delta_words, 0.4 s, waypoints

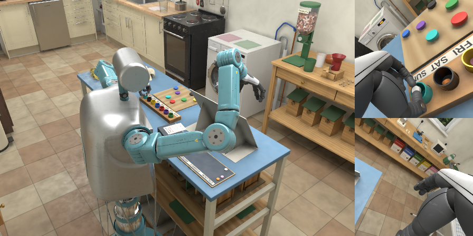R 271 603 1053, 0 100 0, 94 0 35, 96, tips 15 -12 123, 21 106 124, 4 106 125. L -231 1046 1907, 0 100 0, -70 0 -72, 4, tips 18 -33 107, 19 -59 108, 6 -44 68. Base. Camera 1090, 0 55 84, 100 0 0

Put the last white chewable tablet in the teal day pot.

L left 1 down 1 away 1 tipaway 0 open 3t500502500i500497500m500500500
